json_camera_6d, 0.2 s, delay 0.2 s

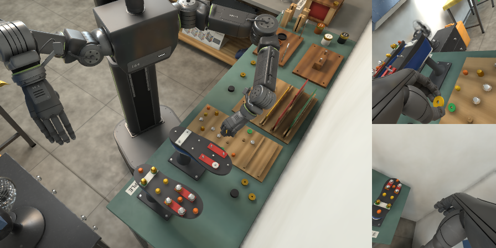R -293 -5 645, -2 55 83, 52 71 -46, 81, tips 13 -10 103, 18 89 104, 3 90 105, -11 90 102, -24 88 86. L 168 29 1053, -1 55 83, 91 -34 24, 16, tips 13 -24 105, 20 -53 105, 5 -52 105, -9 -35 52, -18 -34 47. Base. Camera 1015, 2 -55 -83
{"right": {"position": [-0.293, -0.005, 0.645], "rotation": [0.852, -0.429, 0.301, 0.524, 0.715, -0.463], "gripper": 0.081, "thumb": [0.013, -0.010, 0.103], "index": [0.018, 0.089, 0.104], "middle": [0.003, 0.090, 0.105], "ring": [-0.011, 0.090, 0.102], "little": [-0.024, 0.088, 0.086]}, "left": {"position": [0.168, 0.029, 1.053], "rotation": [-0.417, -0.759, 0.499, 0.909, -0.342, 0.239], "gripper": 0.016, "thumb": [0.013, -0.024, 0.105], "index": [0.020, -0.053, 0.105], "middle": [0.005, -0.052, 0.105], "ring": [-0.009, -0.035, 0.052], "little": [-0.018, -0.034, 0.047]}, "base": [0.000, 0.000, 0.000]}

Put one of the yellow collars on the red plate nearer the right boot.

{"right": {"position": [-0.293, -0.005, 0.645], "rotation": [0.852, -0.430, 0.300, 0.524, 0.715, -0.463], "gripper": 0.081, "thumb": [0.013, -0.010, 0.103], "index": [0.018, 0.089, 0.104], "middle": [0.003, 0.090, 0.105], "ring": [-0.011, 0.090, 0.102], "little": [-0.024, 0.088, 0.086]}, "left": {"position": [0.140, 0.005, 0.949], "rotation": [-0.625, -0.653, 0.427, 0.780, -0.513, 0.358], "gripper": 0.001, "thumb": [0.014, -0.030, 0.103], "index": [0.019, -0.050, 0.105], "middle": [0.005, -0.050, 0.105], "ring": [-0.009, -0.035, 0.051], "little": [-0.017, -0.034, 0.047]}, "base": [0.000, 0.000, 0.000]}
